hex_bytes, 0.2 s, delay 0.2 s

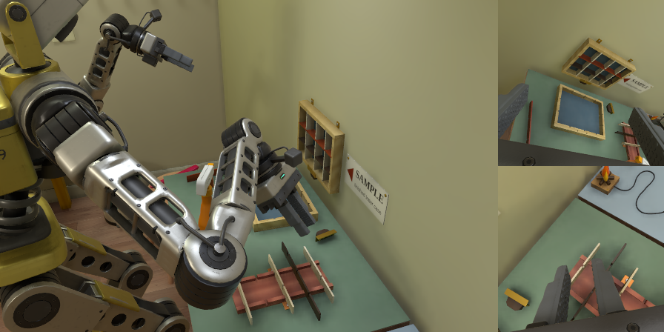R 92 512 610, 56 77 -31, -45 -3 -89, 25. L -175 333 1071, 89 46 -10, 12 -41 -90, 110. Base. Camera 666, -2 52 85, 100 3 0

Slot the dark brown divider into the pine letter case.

7878118936FB7DD971C69800800800800800800000800800800
